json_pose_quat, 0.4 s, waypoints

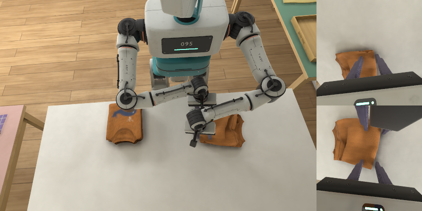R 320 108 41, 9 24 -97, -15 -95 -26, 47. L 443 86 41, 0 27 -96, -18 -95 -26, 50. Base. Camera 716 -94 1006, -42 -4 -90, 2 100 -5
{"right": {"position": [0.320, 0.108, 0.041], "rotation": [0.127, -0.988, 0.082, -0.034], "gripper": 0.047}, "left": {"position": [0.443, 0.086, 0.041], "rotation": [0.133, -0.987, 0.090, 0.012], "gripper": 0.050}, "base": [0.000, 0.000, 0.000]}

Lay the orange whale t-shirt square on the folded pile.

{"right": {"position": [0.320, 0.108, 0.029]}, "left": {"position": [0.443, 0.086, 0.029], "rotation": [0.132, -0.987, 0.090, 0.012]}}
